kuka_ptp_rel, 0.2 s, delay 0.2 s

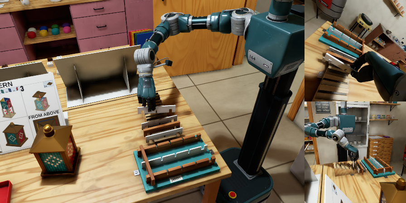R joints 76 51 -82 95 98 -55 -31, 558 -115 118, 1 0 -100, 38 93 0, 0, tips 15 39 124, 24 54 125, 7 55 125, -9 40 58, -21 40 53. Torso joints 744. Base. Camera 905 638 849, -33 -69 -64, -89 45 -3

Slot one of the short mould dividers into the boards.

PTP_REL {A1 0.58, A2 -6.25, A3 -1.23, A4 1.36, A5 -16.68, A6 -3.76, A7 26.29}
GRIP(0.0)
SET_ring({ring_x -0.9, ring_y 1.6, ring_z -1.4})
